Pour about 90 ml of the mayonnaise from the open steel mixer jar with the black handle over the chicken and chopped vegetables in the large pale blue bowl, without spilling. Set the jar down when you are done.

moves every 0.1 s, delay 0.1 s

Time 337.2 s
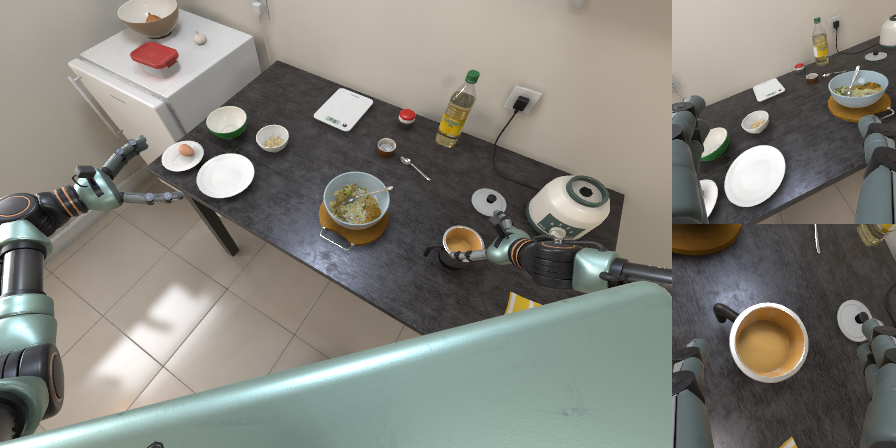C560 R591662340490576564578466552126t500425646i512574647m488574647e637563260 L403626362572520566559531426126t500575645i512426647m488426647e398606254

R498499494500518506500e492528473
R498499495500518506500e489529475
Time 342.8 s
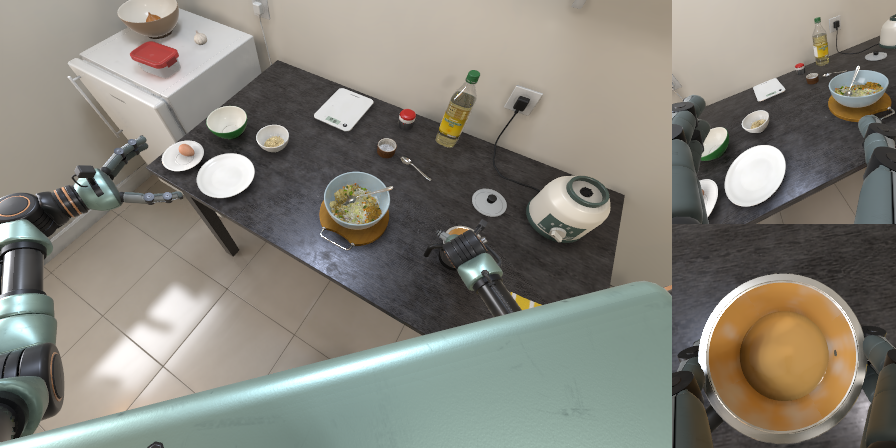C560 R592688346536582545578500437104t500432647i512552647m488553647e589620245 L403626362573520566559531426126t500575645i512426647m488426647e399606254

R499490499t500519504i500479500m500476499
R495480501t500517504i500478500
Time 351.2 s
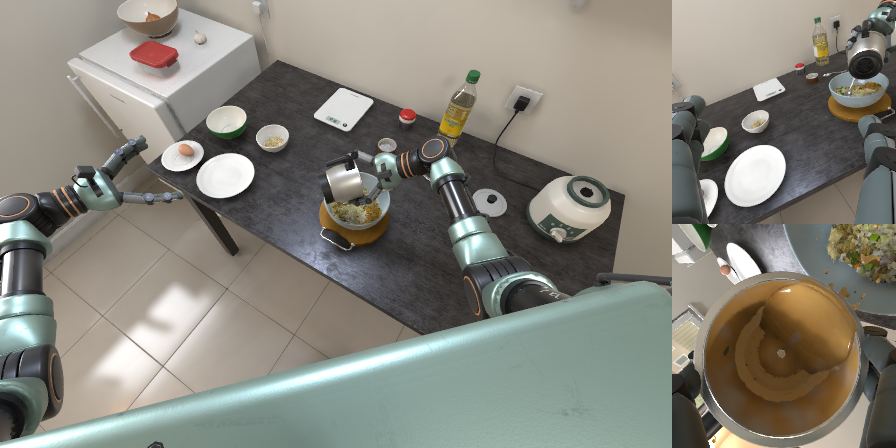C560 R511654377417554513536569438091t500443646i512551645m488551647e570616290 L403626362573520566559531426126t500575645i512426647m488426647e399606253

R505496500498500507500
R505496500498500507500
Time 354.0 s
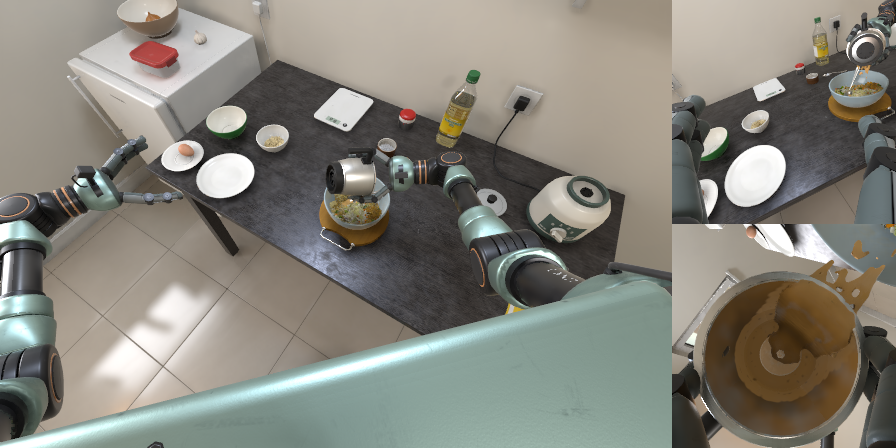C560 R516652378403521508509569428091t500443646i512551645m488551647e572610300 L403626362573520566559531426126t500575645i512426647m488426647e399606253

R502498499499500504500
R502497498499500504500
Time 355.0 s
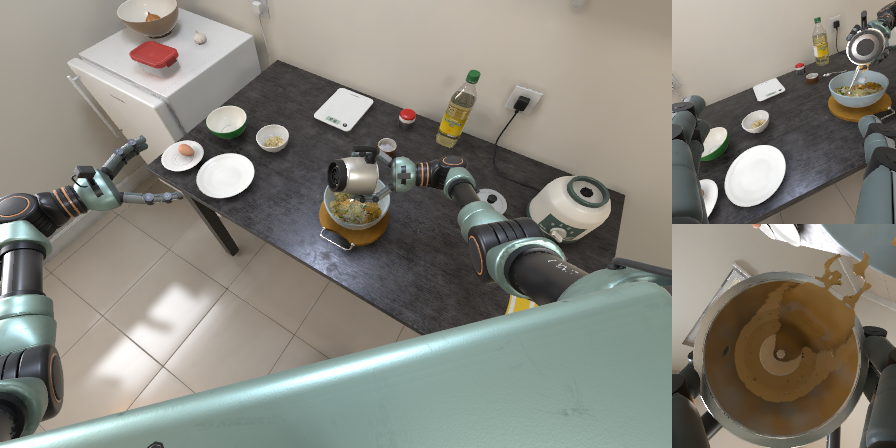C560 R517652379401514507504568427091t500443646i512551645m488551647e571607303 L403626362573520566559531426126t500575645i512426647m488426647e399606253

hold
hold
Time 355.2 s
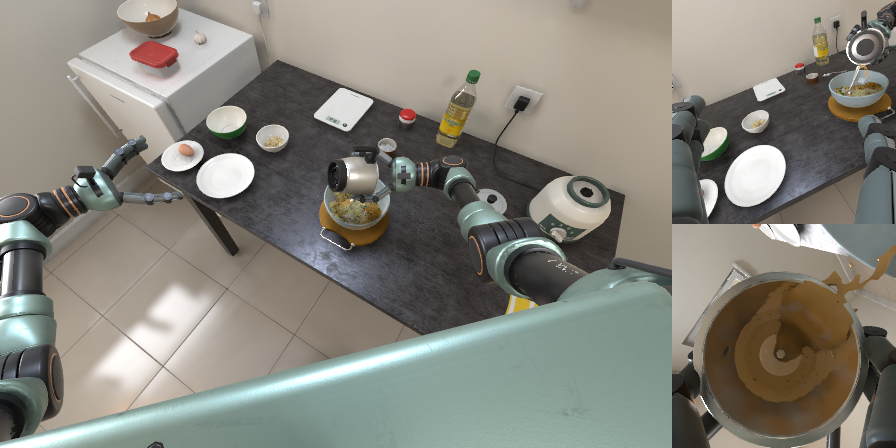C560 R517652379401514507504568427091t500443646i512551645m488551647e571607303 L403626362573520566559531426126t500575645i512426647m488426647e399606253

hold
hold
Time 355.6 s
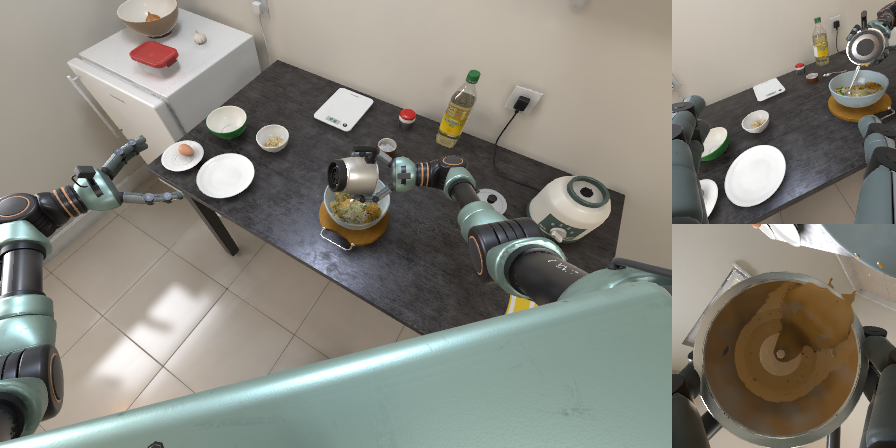C560 R517652379401514507504568427091t500443646i512551645m488551647e571607303 L403626362573520566559531426126t500575645i512426647m488426647e399606253

R497498497502499494500
R494498496504499488500
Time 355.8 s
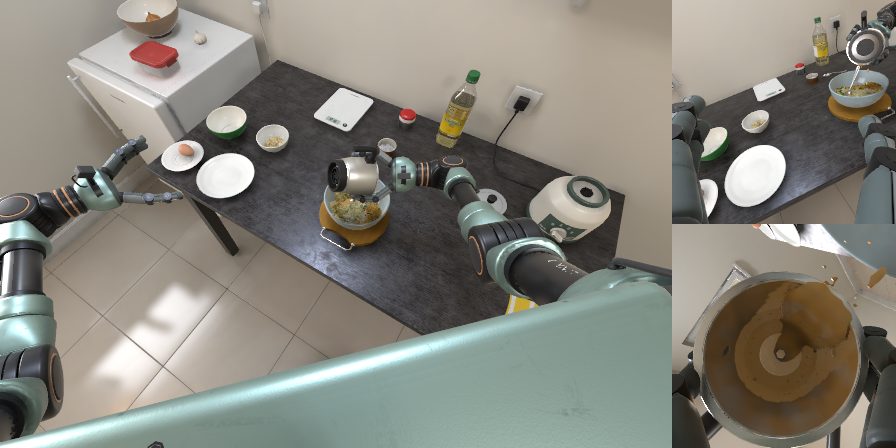C560 R517652379401514507504568427091t500443646i512551645m488551647e571607303 L403626362573520566559531426126t500575645i512426647m488426647e399606253

R492498495505500486500
R493498495505501487500
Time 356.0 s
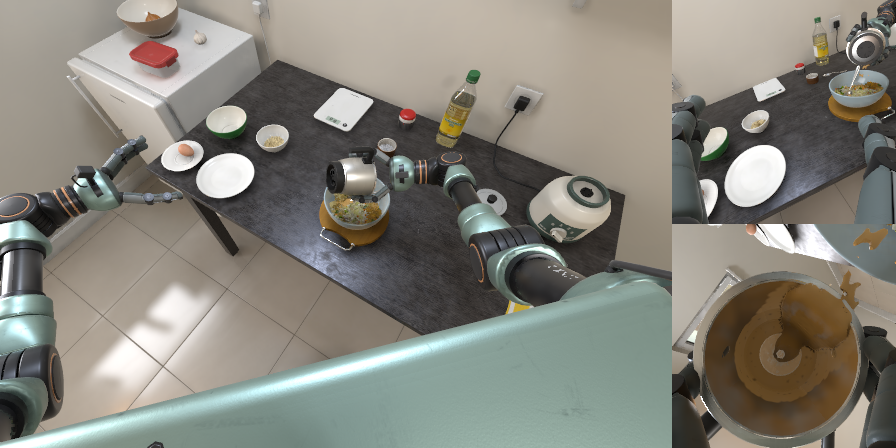C560 R516652378403523507511569429091t500443646i512551645m488551647e572610299 L403626362573520566559531426126t500575645i512426647m488426647e399606253

R493499495505500487500
R493500496505500486500
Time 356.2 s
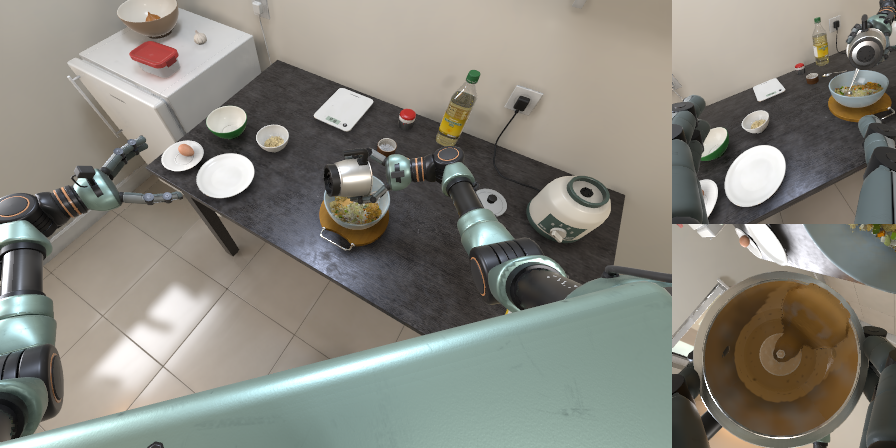C560 R514652378406533508518570431091t500443646i512551645m488551647e572612296 L403626362573520566559531426126t500575645i512426647m488426647e399606253

R493501497506500486500
R494501496506500487500
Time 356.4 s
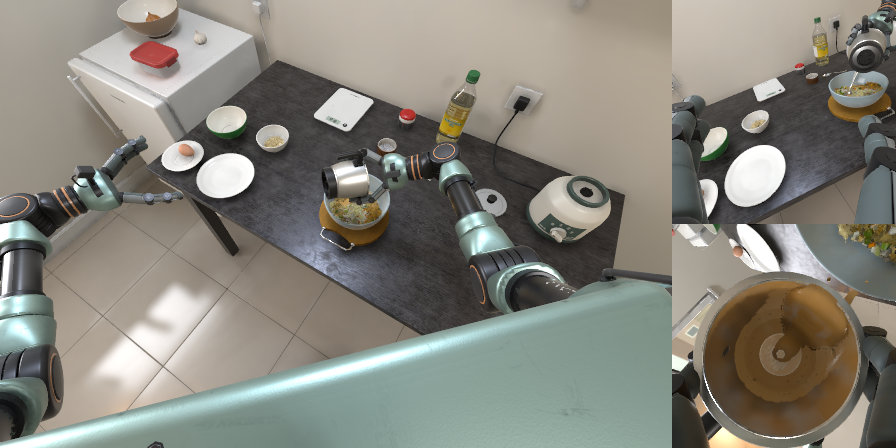C560 R513653377410542510525570434091t500443646i512551645m488551647e572614293 L403626362573520566559531426126t500575645i512426647m488426647e399606253

R495500496504500489500
R496500497503500492500
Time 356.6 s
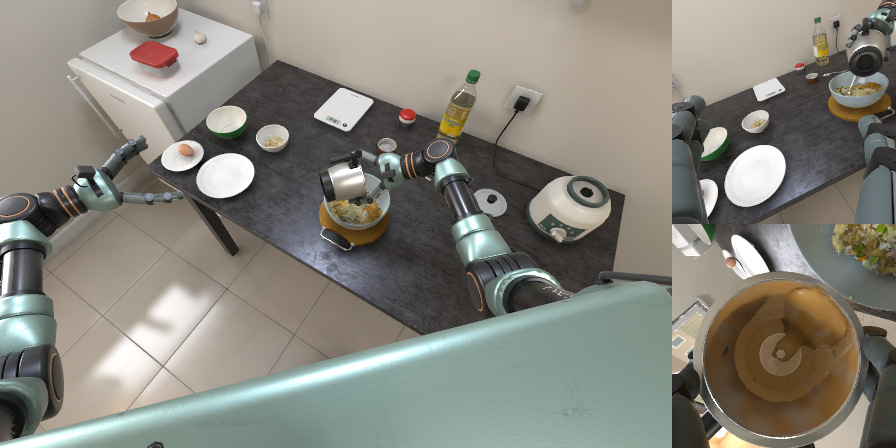C560 R511654377414550512533570437091t500443646i512551645m488551647e571616291 L403626362573520566559531426126t500575645i512426647m488426647e399606253

R498499498503500494500
R499499498502500495500
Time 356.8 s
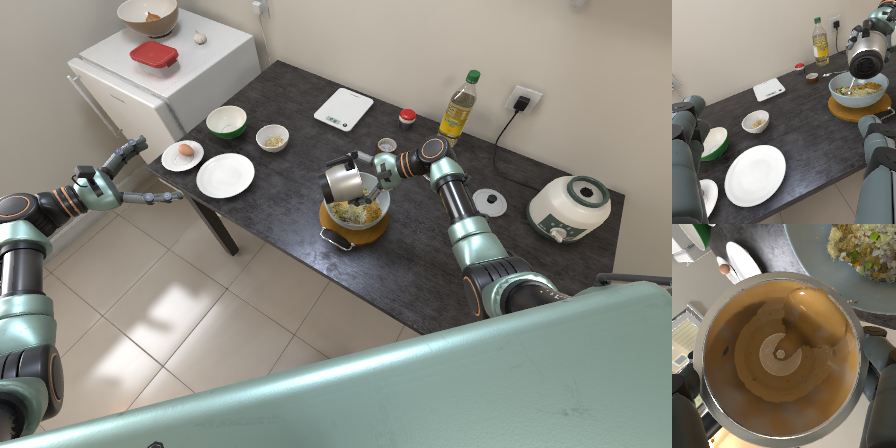C560 R510654376418556513537569438091t500443646i512551645m488551647e569616290 L403626362573520566559531426126t500575645i512426647m488426647e399606253

R499499498501500496500
R499499498501500497500
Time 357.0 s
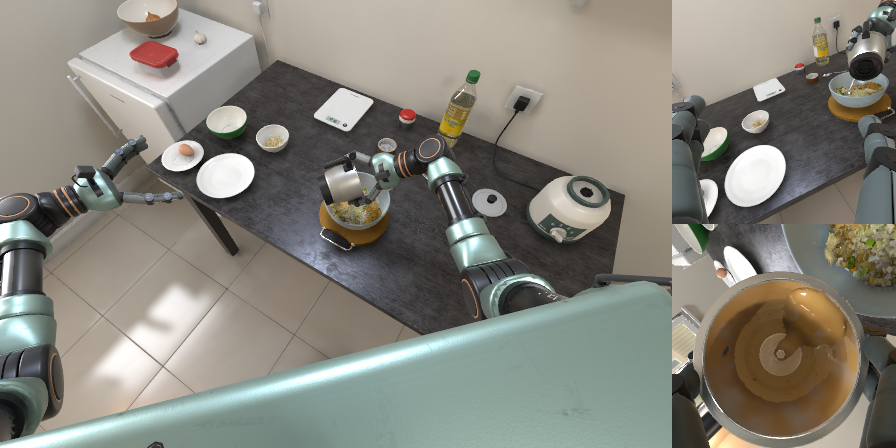C560 R510655376420559514540569440091t500443646i512551645m488551647e569617289 L403626362573520566559531426126t500575645i512426647m488426647e399606253

R499499498501500497500
R499499498501500497500
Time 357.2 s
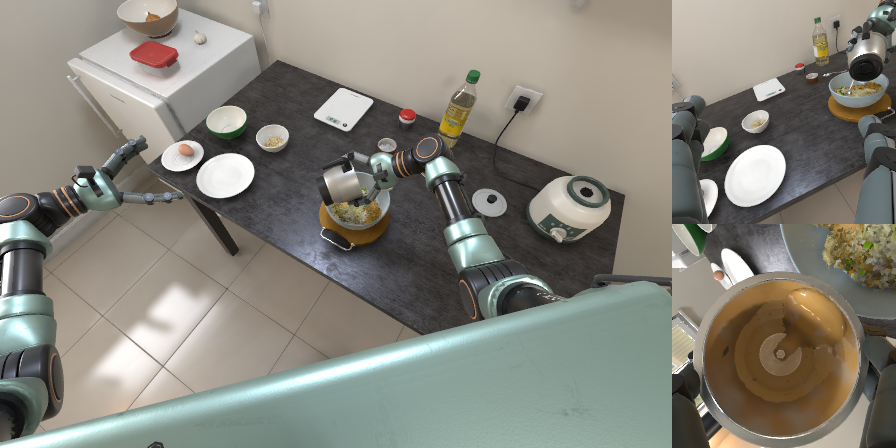C560 R510655376422561514542568440091t500443646i512551645m488551647e568617289 L403626362573520566559531426126t500575645i512426647m488426647e399606253

R499499498502500497500
R499499498502500497500
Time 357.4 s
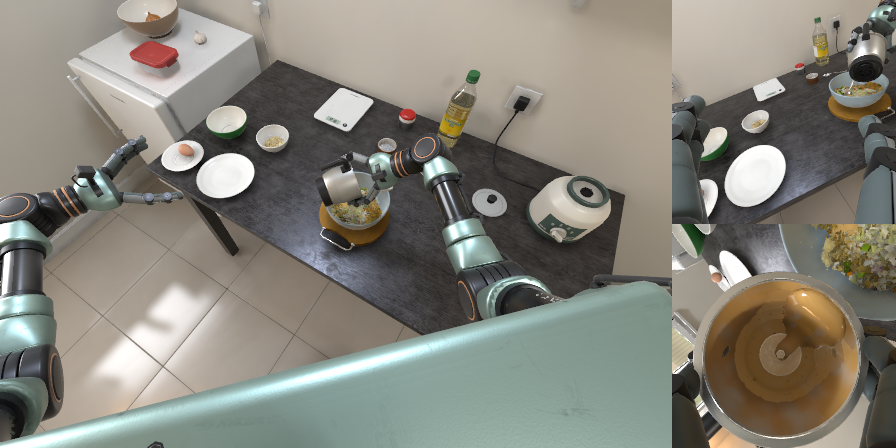C560 R509655376423563515544567440091t500443646i512551645m488551647e567617288 L403626362573520566559531426126t500575645i512426647m488426647e399606253

R499499499501500497500
R499499499501500497500
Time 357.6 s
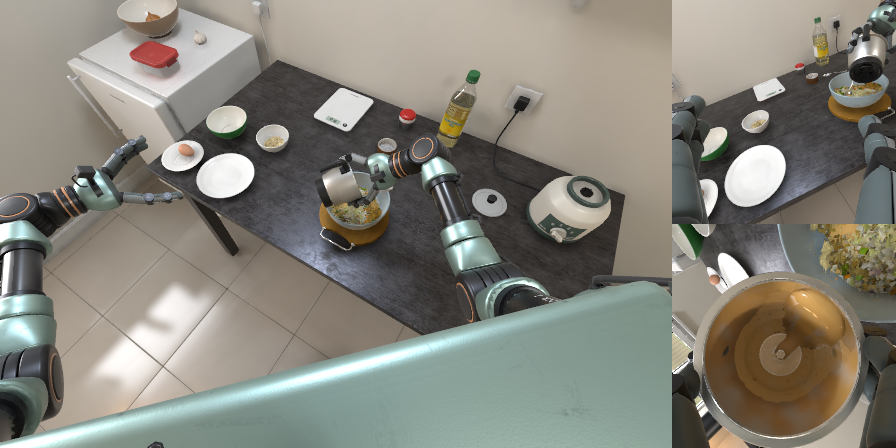C560 R509656376425564516545567442091t500443646i512551645m488551647e567618288 L403626362573520566559531426126t500575645i512426647m488426647e399606253

R499499498501500497500
R499499498502500496500
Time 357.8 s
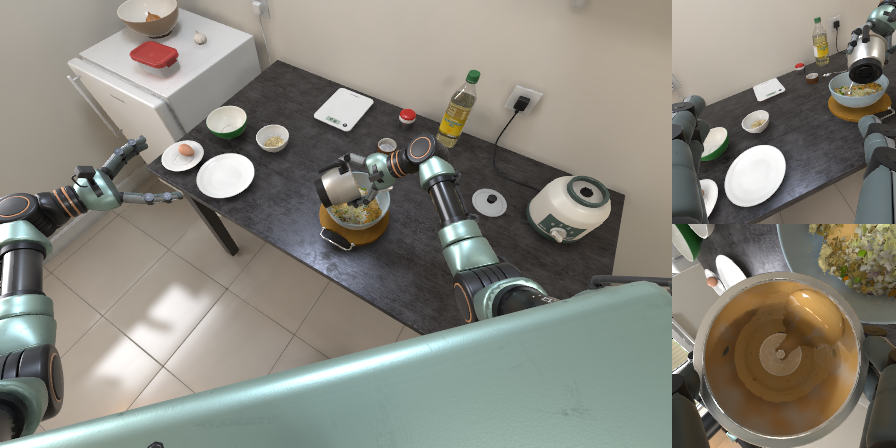C560 R509656376427566516547567442091t500443646i512551645m488551647e566618288 L403626362573520566559531426126t500575645i512426647m488426647e399606253

R499500498502500495500
R498500497503500493500
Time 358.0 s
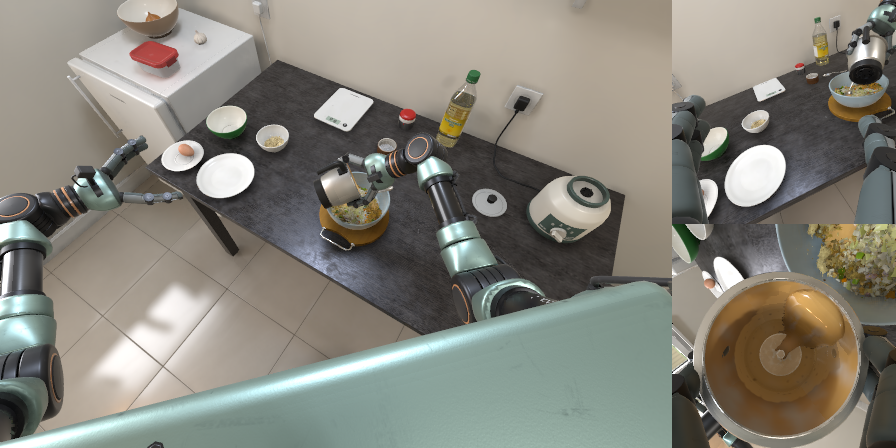C560 R509656376429568517549566443091t500443646i512551645m488551647e565618287 L403626362573520566559531426126t500575645i512426647m488426647e399606253

R497501497503500491500
R496500497504500489500
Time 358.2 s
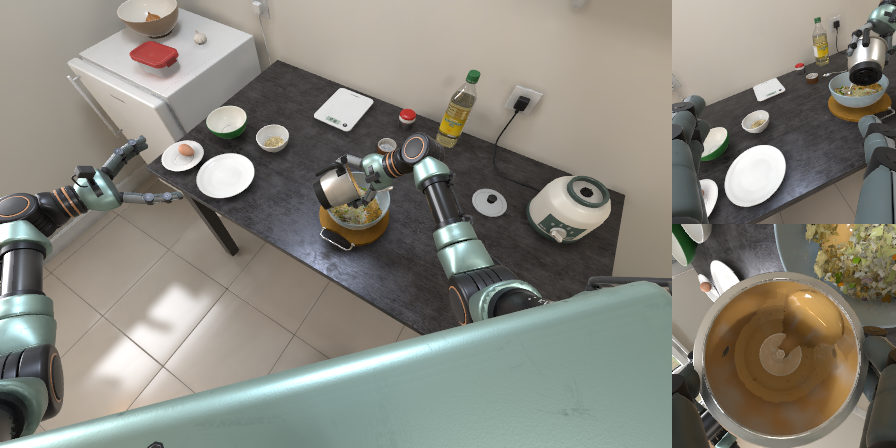C560 R508657376432571518552564444091t500443646i512551645m488551647e563619286 L403626362573520566559531426126t500575645i512426647m488426647e399606253

R495498497505500487500
R496496496506500484500
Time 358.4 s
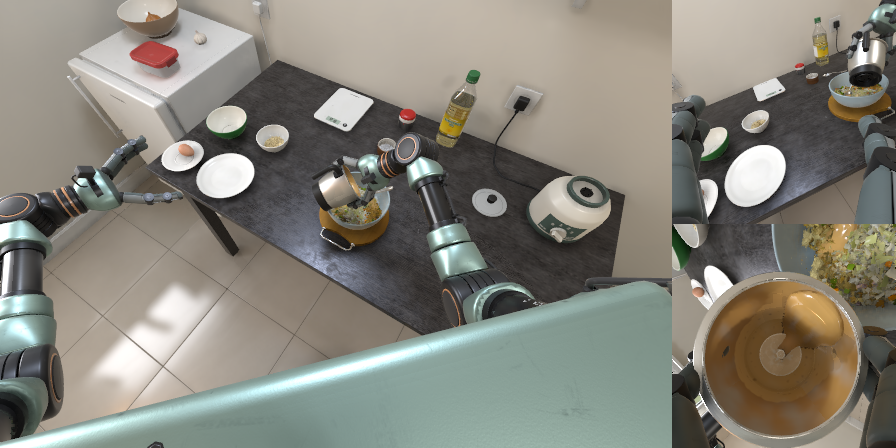C560 R507657375438576520557561446091t500443646i512551645m488551647e560619285 L403626362573520566559531426126t500575645i512426647m488426647e399606253

R502494494507500483500
R510493492507500482500
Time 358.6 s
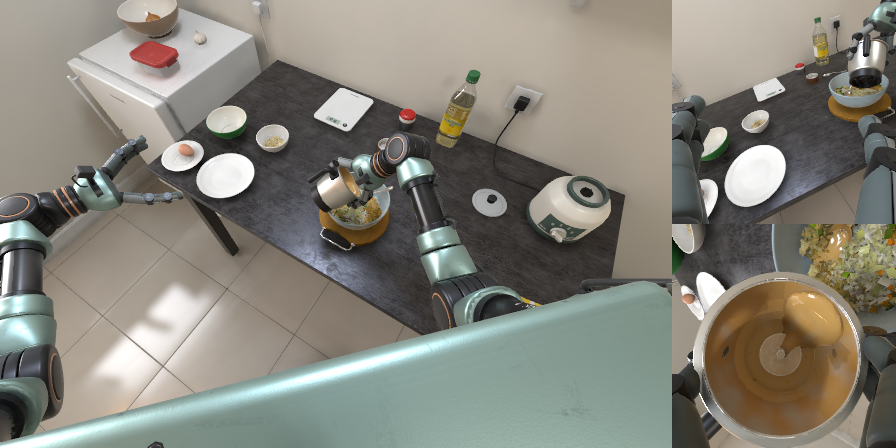C560 R506657375447581524564557448091t500443646i512551645m488551647e555620284 L403626362573520566559531426126t500575645i512426647m488426647e399606253

R520493490506501482500
R528493488506501482500
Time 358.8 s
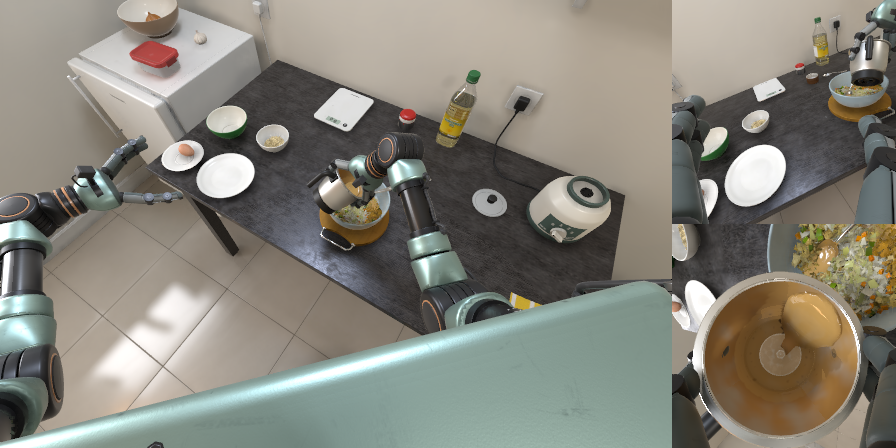C560 R509656374458586528571550451091t500443646i512551645m488550647e551621281 L404626362573520566559531426126t500575645i512426647m488426647e399606253

R534495486506501483500
R537496484506502483500
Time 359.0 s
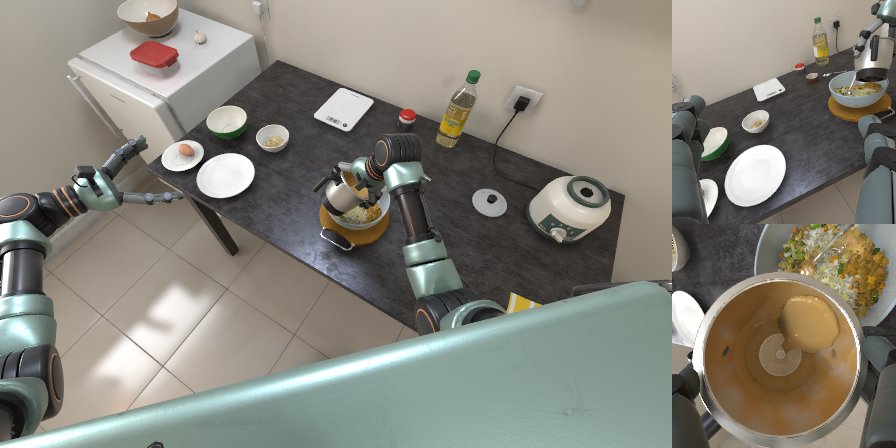C560 R514655372470590532577543453091t500443646i512551645m488550647e550622277 L403626362573520566559531426126t500575645i512426647m488426647e399606253

R540498483506503483500
R543500482506503482500
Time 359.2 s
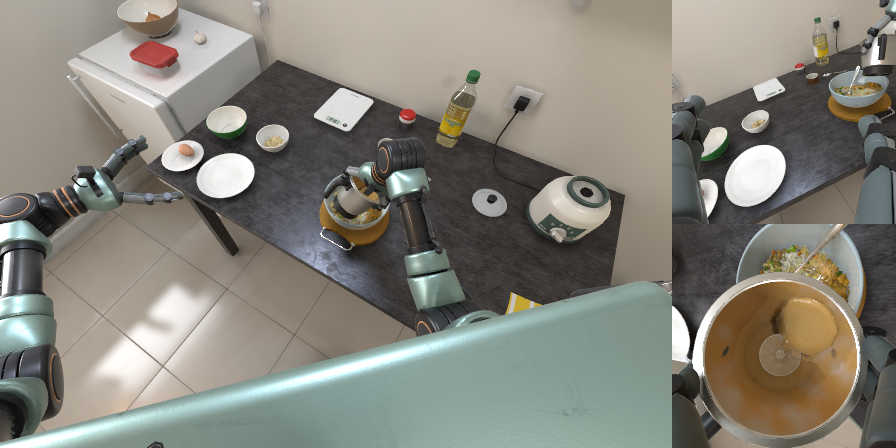C560 R522655369482591536581535453091t500443646i512551645m488550647e550623272 L403626362573520566559531426126t500575645i512426647m488426647e399606253

R545502482505503484500
R546504482504504485500
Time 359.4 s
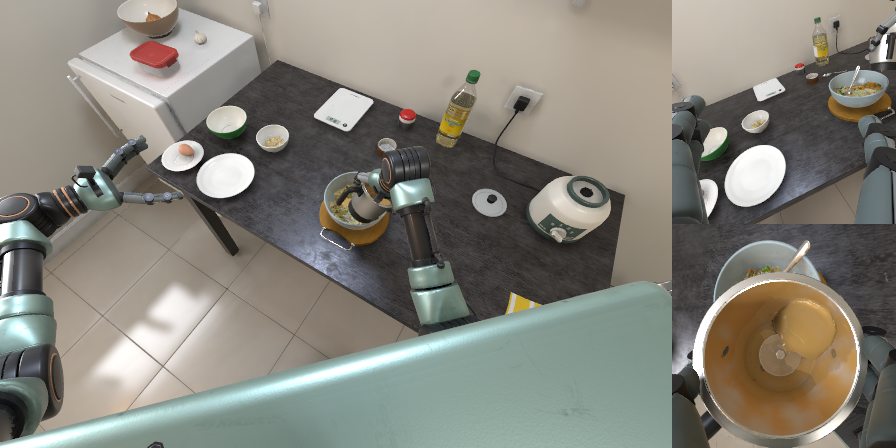C560 R531655365495591541584526453091t500442646i512551646m488550647e551625267 L403626362573520566559531426126t500575645i512426647m488426647e399606253

R546506482503504486500
R546508483503504488500
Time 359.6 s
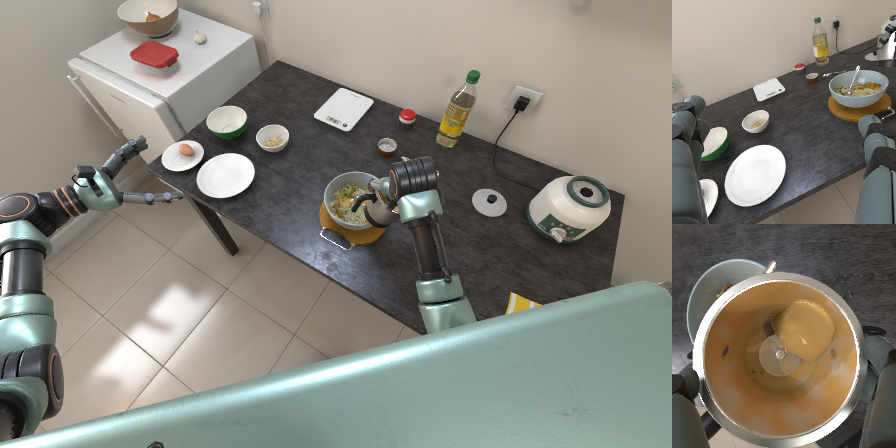C560 R541656362505590544585519451091t500442646i512551646m488550647e555626262 L403626362573520566559531426126t500575645i512426647m488426647e399606254

R545510483503504490500
R545512484502505491500
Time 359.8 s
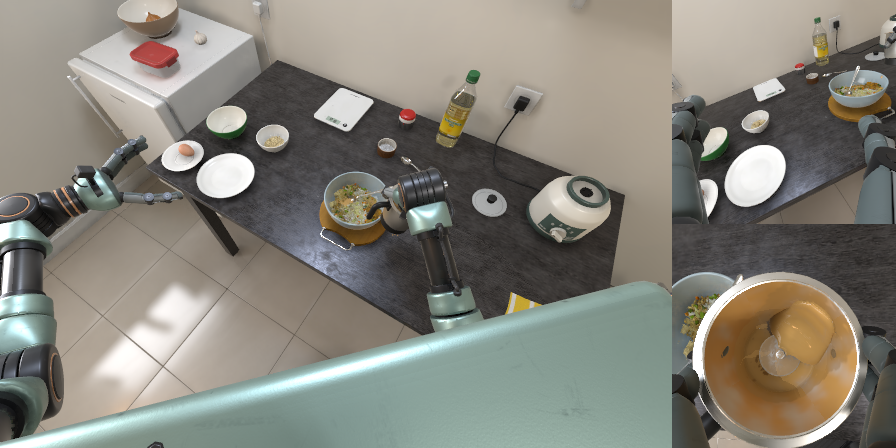C560 R551658358515588545585512449091t500442646i512551646m488550647e560626257 L403626362573520566559531426126t500575645i512426647m488426647e399606254

R544515484501505493500
R544517485501505495500
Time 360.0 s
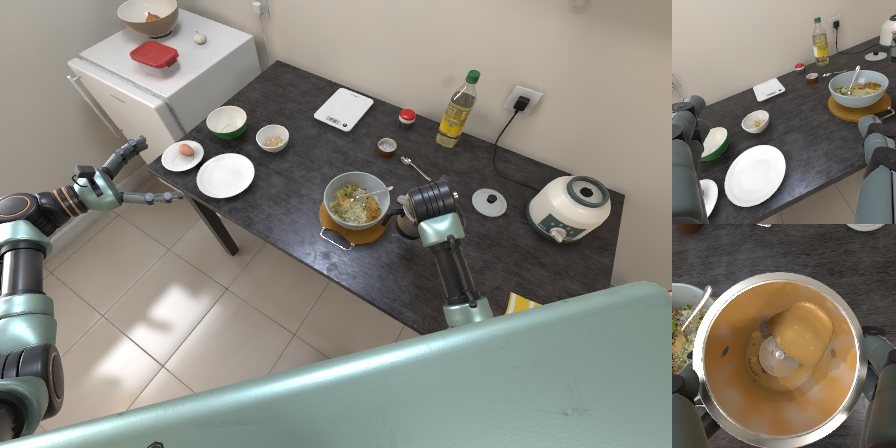C560 R560661355522586546584507446091t500442646i512551646m488550647e567626253 L403626362573520566559531426126t500575645i512426647m488426647e399606254

R542519485500505497500
R542522486500505499500
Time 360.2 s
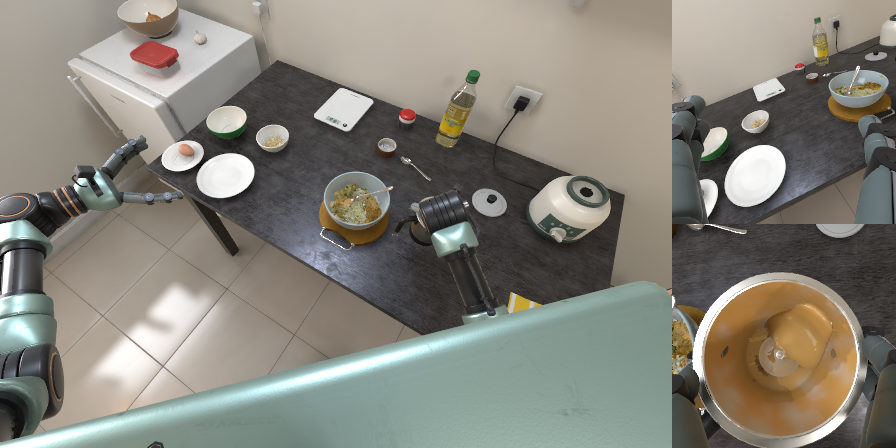C560 R569664352527585546582504444091t500442645i512550646m488550647e576625250 L403626362573520566559531426126t500575645i512426647m488426647e399606254

R537524487500504500500
R533527488500504501500
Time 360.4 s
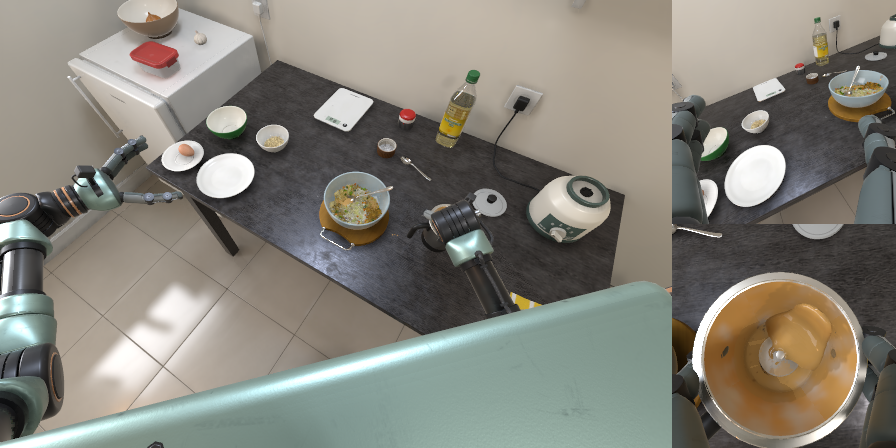C560 R578669350530584545580503441091t500442645i512550646m488550647e585622247 L403626362573520566559531426126t500575645i512426647m488426647e399606254

R526526490
R519525493500501500500
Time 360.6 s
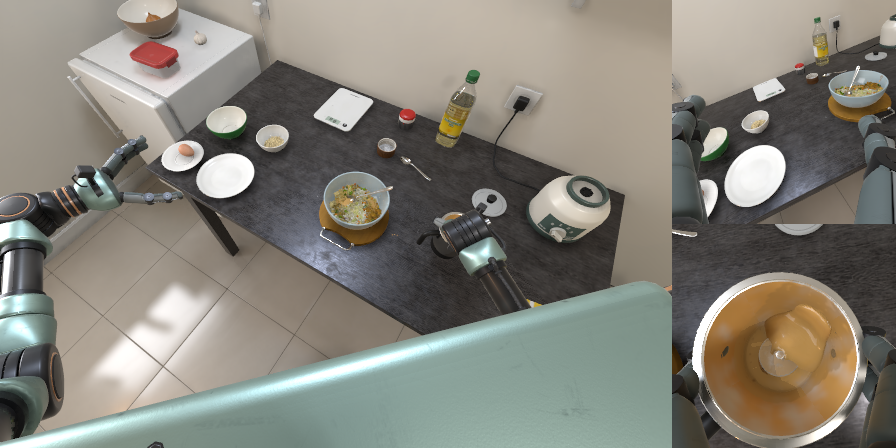C560 R585676347530585544579504438091t500442645i512550646m488550647e591619246 L403626362573520566559531426126t500575645i512426647m488426647e399606254

R512522495
R507520496
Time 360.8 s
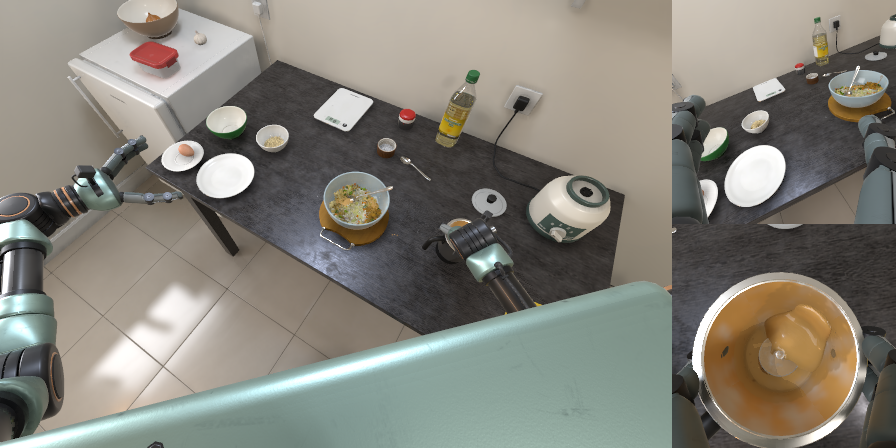C560 R589681346531585544578504438091t500442645i512550646m488550647e594618245 L403626362572520566559531426126t500575645i512426647m488426647e398606254

R503514497
R501509498
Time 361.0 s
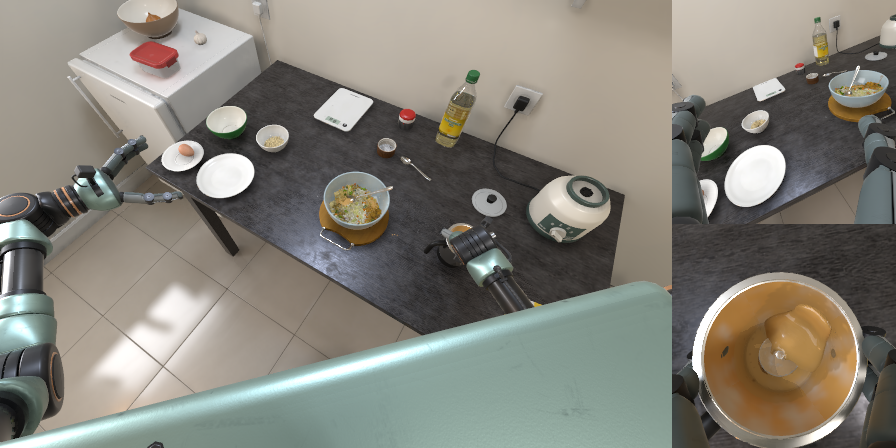C560 R591686345531585543578503438091t500442645i512550646m488550647e593618245 L403626362572520566559531426126t500575645i512426647m488426647e399606254

R500504499
hold
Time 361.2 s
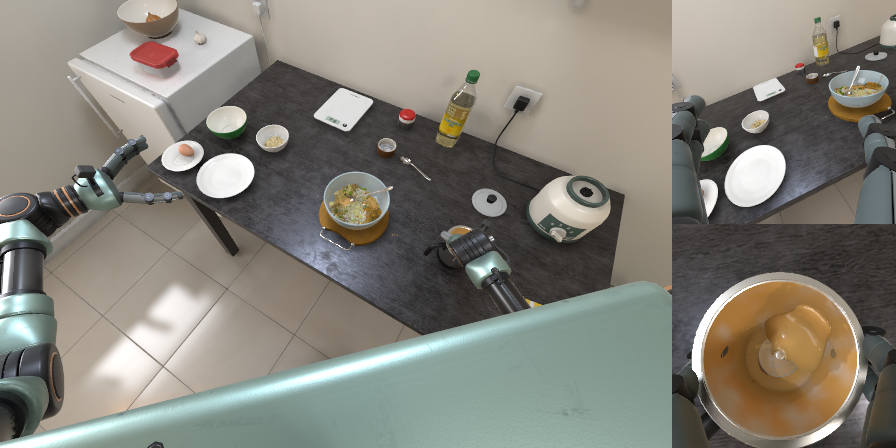C560 R592688345531584544578503438091t500442645i512550646m488550647e593619245 L403626362572520566559531426126t500575645i512426647m488426647e399606254

hold
hold
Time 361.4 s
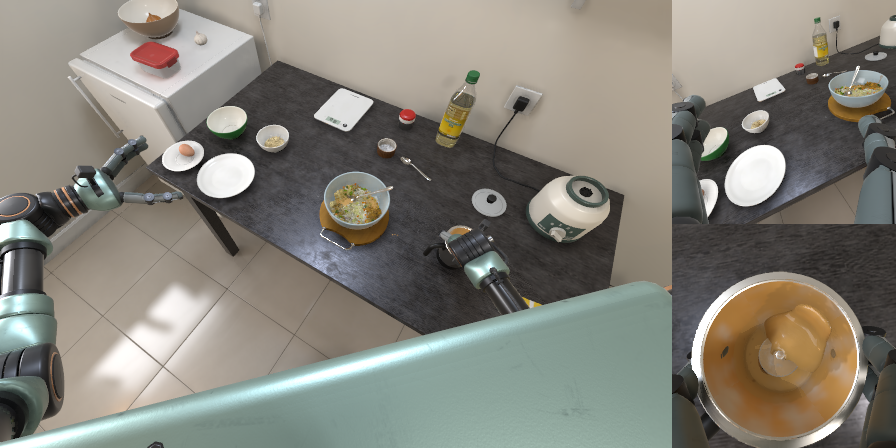C560 R592688346532584544578503438091t500442645i512550645m488550647e593619246 L403626363572520566559531426126t500575645i512426647m488426647e399606255

hold
hold
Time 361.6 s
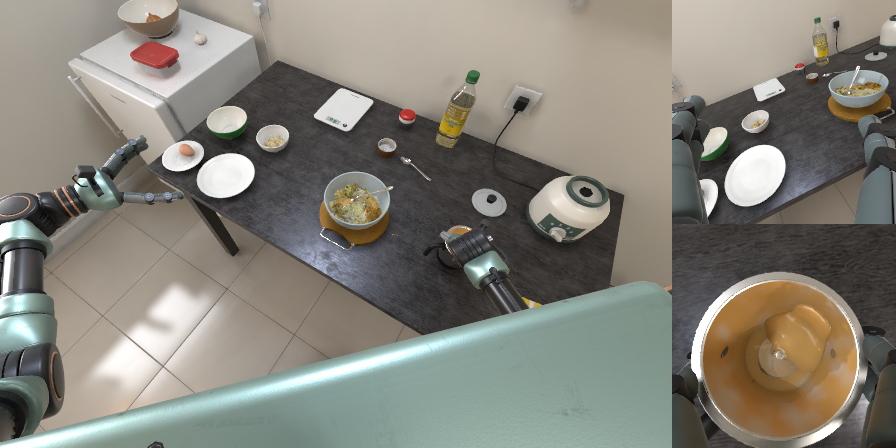C560 R592688346532584543578503438091t500442645i512550645m488550647e592619246 L403626363573520566559531426126t500575645i512426647m488426647e399606254

hold
R501499499500500500500
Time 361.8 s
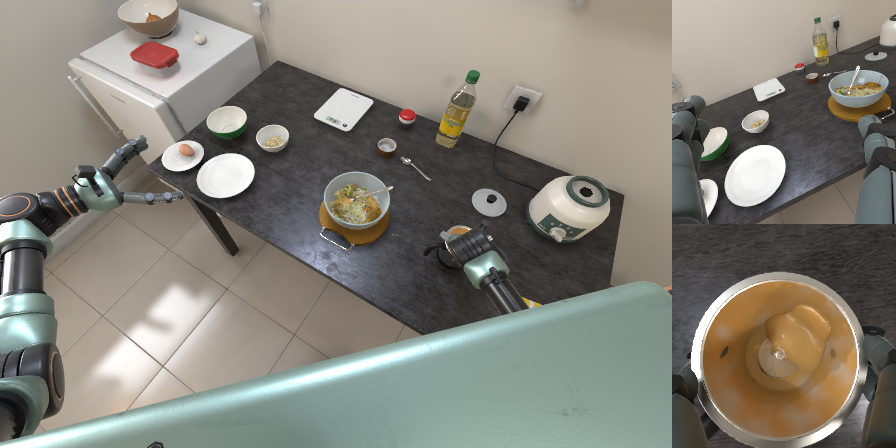C560 R592688346532584543578502438091t500442645i512550645m488550647e592619246 L403626363573520566559531426126t500575645i512426647m488426647e399606254

hold
hold
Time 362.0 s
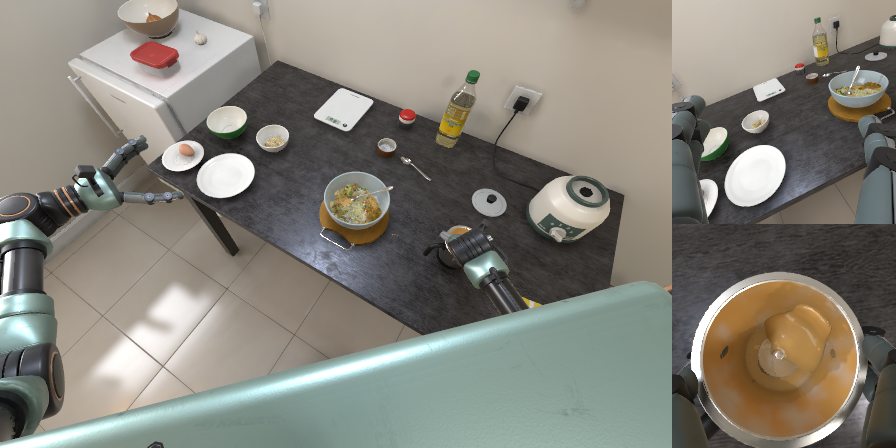C560 R592688346532584543578502438091t500442645i512550646m488550647e592619246 L403626363573520566559531426126t500575645i512426647m488426647e399606254

R500499499
hold
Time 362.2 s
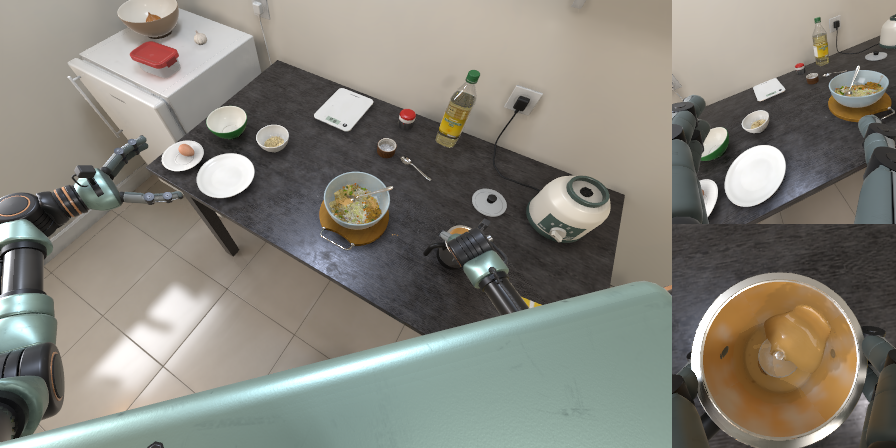C560 R592688345532584543578502438091t500442645i512550646m488550647e592619245 L403626362573520566559531426126t500575645i512426647m488426647e399606254

R500498499500500500500t500524501i500473498
hold
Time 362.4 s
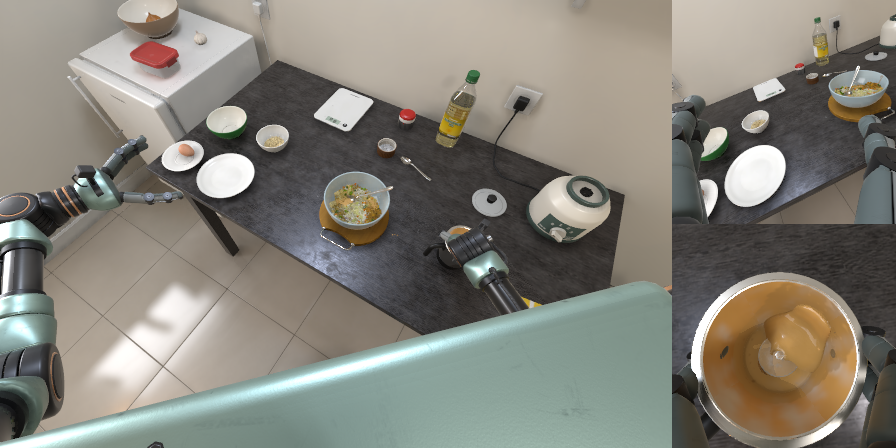C560 R592688345532584543578502438091t500442645i512550646m488550647e592619245 L403626362573520566559531426126t500575645i512426647m488426647e399606254

hold
hold
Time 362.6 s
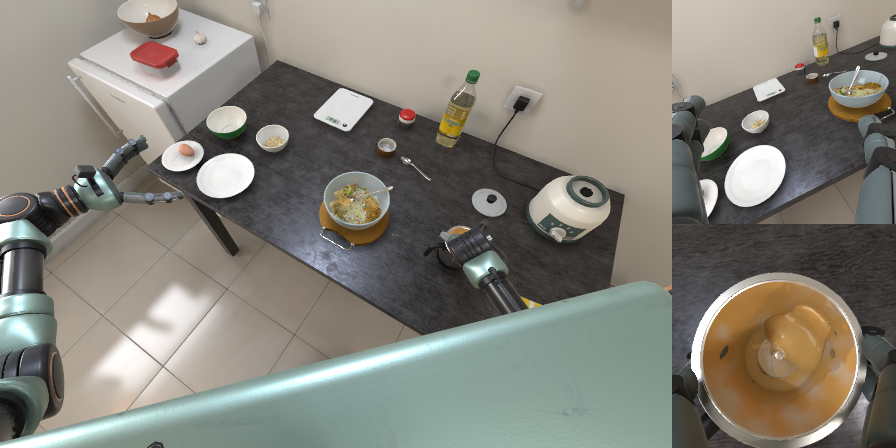C560 R591688345533584543578501438090t500442645i512550645m488550647e592619245 L403626362572520566559531426126t500575645i512426647m488426647e399606254

R500499499t500517502i500480500m500479498
R501501499501500501500t500506501i500493501m500493500
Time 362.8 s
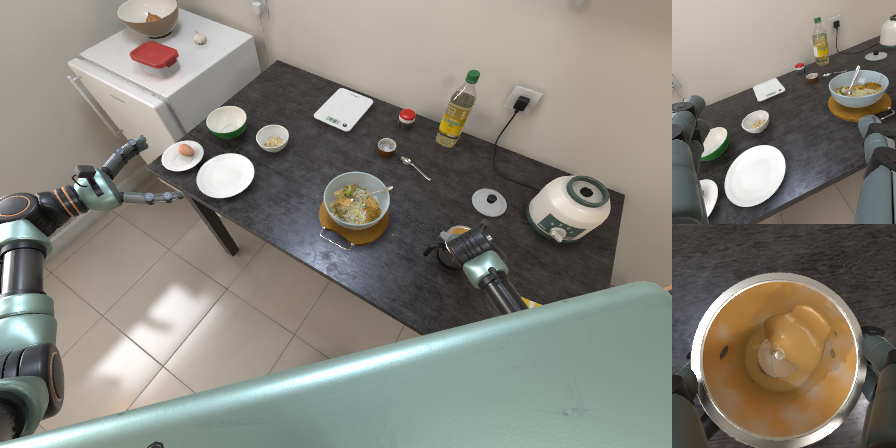C560 R591688345533584543578501438090t500442645i512550645m488549647e592619245 L403626362572520566559531426126t500575645i512426647m488426647e399606254

R500503499501501502500t500499500i500501500m500501500
R500503498t500499500i500502500m500502500
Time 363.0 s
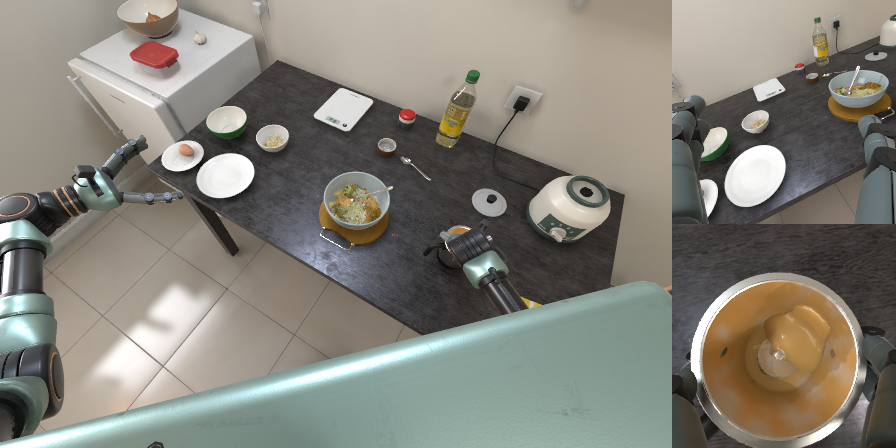C560 R592688345532584543578502438092t500441645i512550645m488550647e592619245 L403626362573520566559531426126t500575645i512426647m488426647e399606254

Rt500498500i500502500m500503500
Rt500497500i500502500m500503500
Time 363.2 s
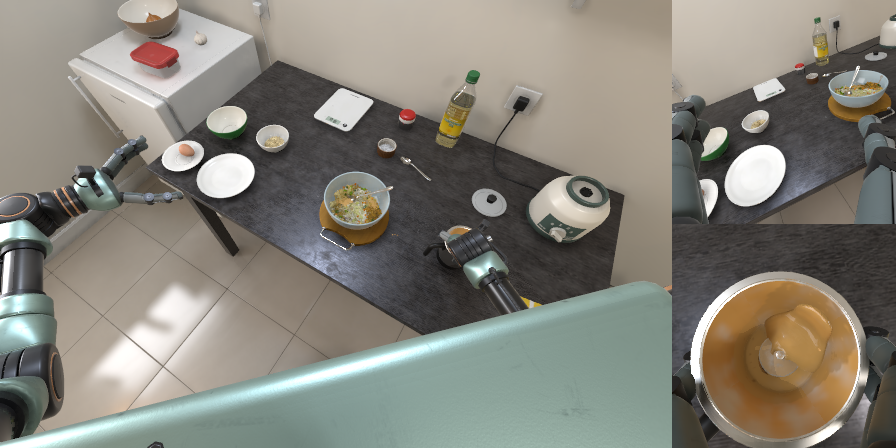C560 R591688346532584543578503437096t500439645i512553645m488552647e592619246 L403626362572520566559531426126t500575645i512426647m488426647e399606254

Rt500493501i500511501m500512500
Rt500484499i500523500m500517500
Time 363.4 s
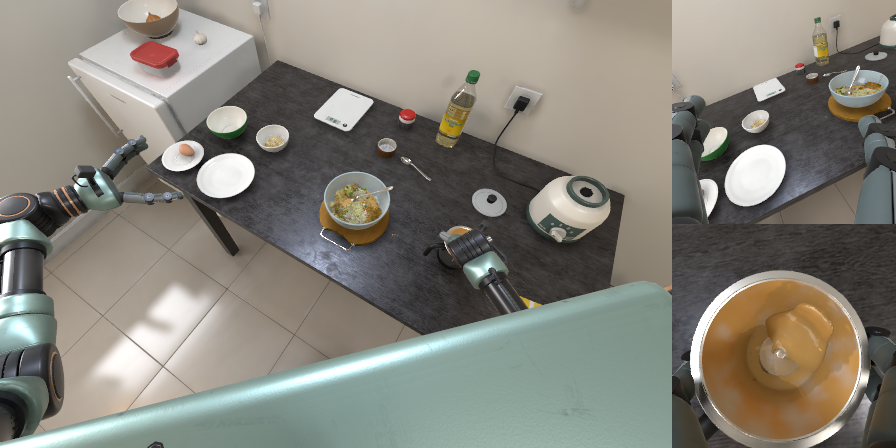C560 R591689345532584543578503437100t500437644i512555645m488554647e592619245 L403626362572520566559531426126t500575645i512426647m488426647e399606254

R501499499t500488500m500513501
Rt500495501i500509500m500510500
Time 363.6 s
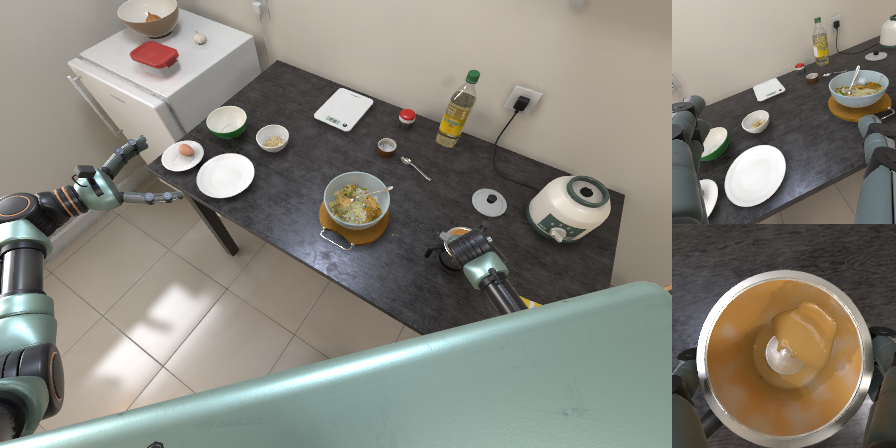C560 R591689345532585543578503437119t500429645i512567646m488564647e592619245 L403626362573520566559531426126t500575645i512426647m488426647e399606254

Ri500499501
Rt500503501m500503499
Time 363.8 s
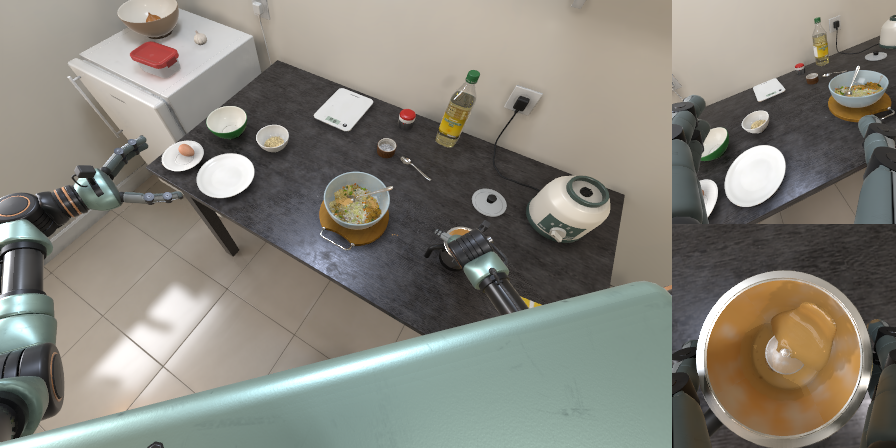C560 R592689345532585543578503437126t500422644i512577645m488571647e592619245 L403626362573520566559531426126t500575645i512426647m488426647e399606254

hold
Rt500503501
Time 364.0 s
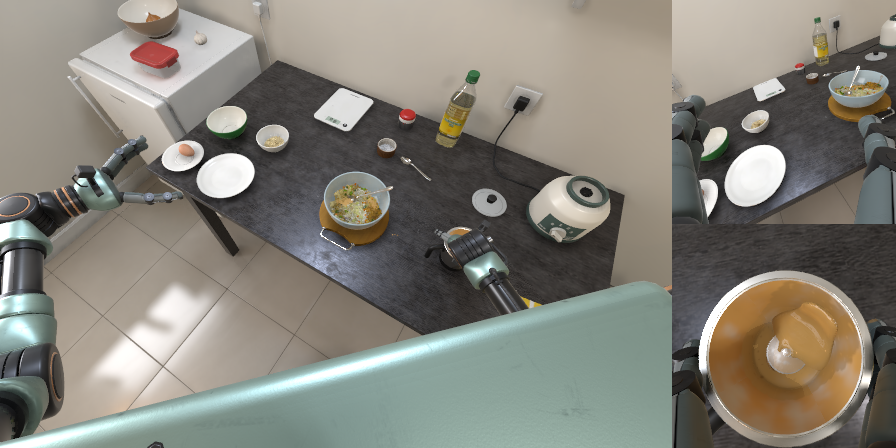C560 R592689345531584543578503437126t500423645i512575646m488573647e592619245 L403626362573520566559531426126t500575645i512426647m488426647e399606254

hold
hold
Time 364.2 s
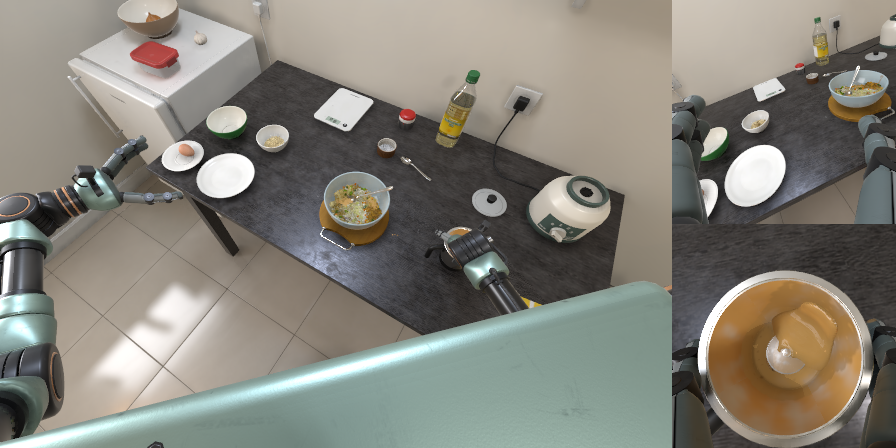C560 R592689345531585543578503437126t500425645i512575646m488574647e592619245 L403626362573520566559531426126t500575645i512426647m488426647e399606254

hold
Rt500501500
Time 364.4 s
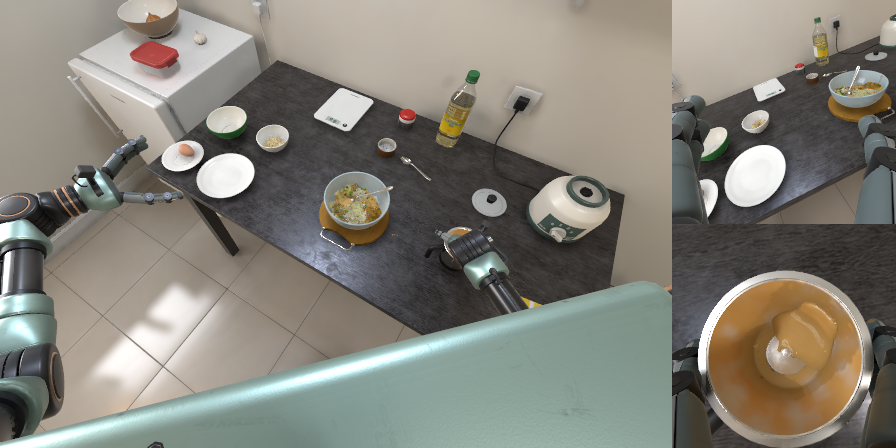C560 R591689345531585543578503437126t500425646i512574646m488574646e592619245 L403626362573520566559531426126t500575645i512426647m488426647e399606254

R501498499
R499492497
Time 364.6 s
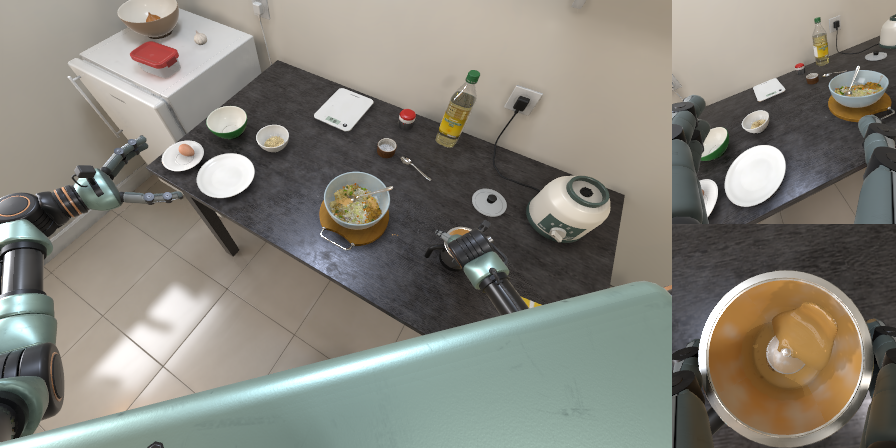C560 R592689345531585543578503437126t500425646i512574646m488574646e592619245 L403626362573520566559531426126t500575645i512426647m488426647e399606254

R497483495501500499500
R495473493501499498500
